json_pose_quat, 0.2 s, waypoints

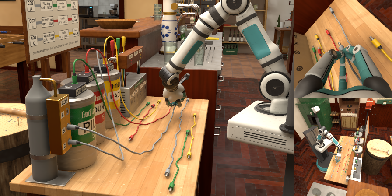R 547 -69 70, 24 -69 -68, -23 64 -73, 4, tips 0 -2 145, 12 -3 144, 10 10 145, -10 10 145, -11 -3 144. Base. Camera -281 1355 547, 56 -79 -27, -82 -58 0
{"arm": {"position": [0.547, -0.069, 0.070], "rotation": [0.067, -0.158, 0.903, -0.393], "gripper": 0.004, "thumb": [0.000, -0.002, 0.145], "index": [0.012, -0.003, 0.144], "middle": [0.010, 0.010, 0.145], "ring": [-0.010, 0.010, 0.145], "little": [-0.011, -0.003, 0.144]}, "base": [0.000, 0.000, 0.000]}

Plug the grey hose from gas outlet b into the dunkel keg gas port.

{"arm": {"position": [0.547, -0.069, 0.035], "gripper": 0.000, "thumb": [0.000, 0.010, 0.137], "index": [-0.002, 0.001, 0.135], "middle": [-0.002, -0.003, 0.135], "ring": [0.003, -0.004, 0.134], "little": [0.004, 0.001, 0.135]}, "base": [0.001, 0.000, -0.001]}
